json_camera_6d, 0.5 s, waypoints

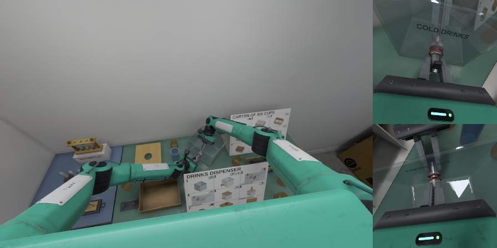R 101 176 926, -32 91 27, -74 -42 52, 5. L 63 230 916, 56 -8 82, 74 49 -46, 20. Base. Camera 897, 0 -65 -76
{"right": {"position": [0.101, 0.176, 0.926], "rotation": [-0.584, 0.034, -0.811, -0.744, -0.421, 0.519], "gripper": 0.005}, "left": {"position": [0.063, 0.230, 0.916], "rotation": [0.364, -0.868, -0.338, 0.743, 0.489, -0.458], "gripper": 0.020}, "base": [0.000, 0.000, 0.000]}

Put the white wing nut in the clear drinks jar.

{"right": {"position": [0.102, 0.171, 0.929], "rotation": [-0.627, 0.035, -0.778, -0.738, -0.348, 0.579], "gripper": 0.000}, "left": {"position": [0.063, 0.229, 0.917], "rotation": [0.372, -0.862, -0.344, 0.736, 0.500, -0.456], "gripper": 0.000}, "base": [0.000, -0.001, 0.000]}
